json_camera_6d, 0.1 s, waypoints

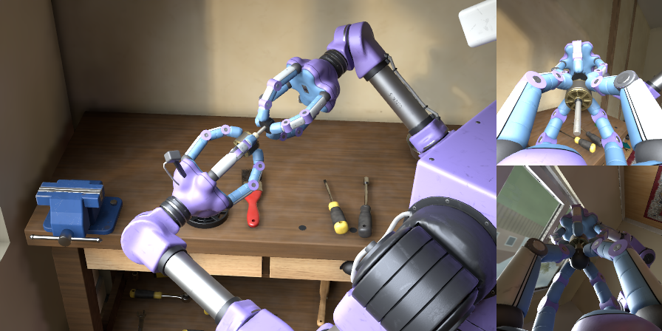R 43 -86 1379, -70 65 -30, 61 32 -73, 26, tips 0 -23 177, 23 -1 178, 0 23 177, -22 0 177. L -5 -40 1358, 69 -66 31, 23 -20 -95, 37, tips 0 28 177, 29 0 177, 0 -29 178, -28 0 177. Camera 1066, 0 -81 -58
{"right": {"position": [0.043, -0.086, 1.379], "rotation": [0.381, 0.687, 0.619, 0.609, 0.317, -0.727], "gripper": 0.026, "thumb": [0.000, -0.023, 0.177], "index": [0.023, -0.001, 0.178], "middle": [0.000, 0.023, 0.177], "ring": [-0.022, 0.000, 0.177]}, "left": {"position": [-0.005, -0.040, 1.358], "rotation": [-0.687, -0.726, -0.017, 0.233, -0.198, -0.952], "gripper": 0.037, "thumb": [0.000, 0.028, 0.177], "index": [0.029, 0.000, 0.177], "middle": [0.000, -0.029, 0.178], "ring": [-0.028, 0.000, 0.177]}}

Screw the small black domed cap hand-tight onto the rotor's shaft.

{"right": {"position": [0.044, -0.085, 1.378], "rotation": [0.657, 0.747, 0.101, 0.285, -0.122, -0.951], "gripper": 0.012, "thumb": [0.000, -0.005, 0.166], "index": [-0.006, 0.001, 0.160], "middle": [0.001, -0.005, 0.160], "ring": [0.004, 0.001, 0.160]}, "left": {"position": [-0.005, -0.040, 1.358], "rotation": [-0.438, -0.708, -0.554, 0.583, 0.245, -0.774], "gripper": 0.022, "thumb": [0.002, 0.006, 0.165], "index": [-0.004, 0.003, 0.158], "middle": [0.004, 0.000, 0.160], "ring": [-0.008, 0.001, 0.167]}}
